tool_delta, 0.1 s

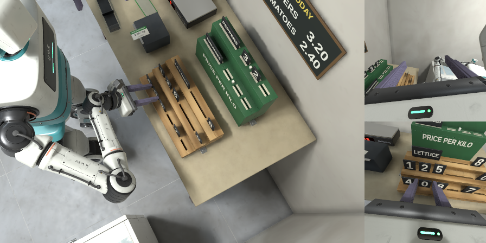R -100 1241 456, 70 61 37, 48 0 -88, 47. L -199 796 558, 42 20 -88, -81 -35 -47, 128. Base. Camera 1312, 1 96 27, 100 -2 0

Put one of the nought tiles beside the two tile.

R500500505500500500500 B500500500
